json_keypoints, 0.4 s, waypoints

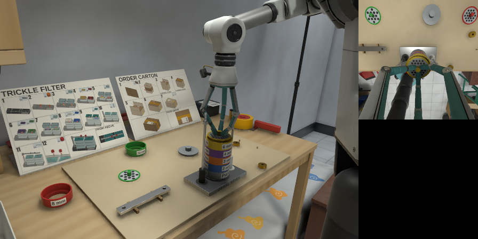R 259 -366 1000, 0 0 -100, -90 -43 0, 9, tips 0 -11 198, 9 5 199, -10 6 198. Base. Camera 209 391 1301, 22 -92 -33, -97 -24 2
{"arm": {"points": [258.8, -366.7, 1119.9, 271.9, -360.0, 999.9, 245.6, -372.5, 999.8], "thumb": [0.0, -11.5, 198.3], "index": [8.8, 5.0, 198.8], "middle": [-9.8, 5.6, 198.5]}, "base": [0.0, 0.0, 0.000]}

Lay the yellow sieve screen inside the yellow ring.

{"arm": {"points": [258.7, -367.5, 1093.6, 267.5, -362.8, 973.6, 249.5, -371.4, 973.6], "thumb": [0.0, -9.5, 197.2], "index": [5.8, 3.0, 197.8], "middle": [-6.8, 3.6, 197.5]}, "base": [0.1, 0.0, 0.000]}
